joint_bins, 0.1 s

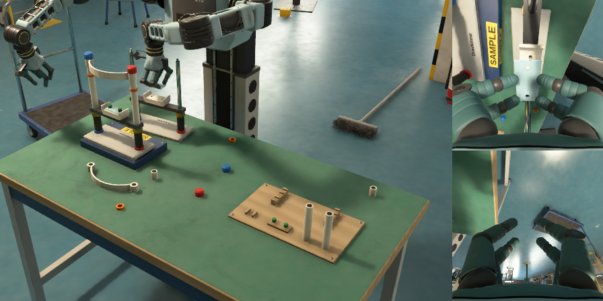R joints 95 61 -119 68 97 -91 78, 433 -495 908, -37 -10 -92, 29 -96 -1, 29, tips 18 -23 131, 19 23 131, -19 23 131, -19 -22 131. L joints 92 -2 -105 113 -95 76 -54, 242 -81 916, 0 0 -100, -99 -16 0, 22, tips 19 19 108, 19 -19 108, -19 -19 108, -19 19 108. Torso joints 727. Base. Camera 1589 1211 1787, -69 -50 -52, -59 81 0

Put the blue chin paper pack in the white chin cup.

128 128 128 128 128 128 128 68 128 128 128 128 128 128 128 128 128 128 128 128 125 126 123 125 124 125 125 17 128 128 128 128 128 128 128 128 128 128 128 128 128 128 128 128
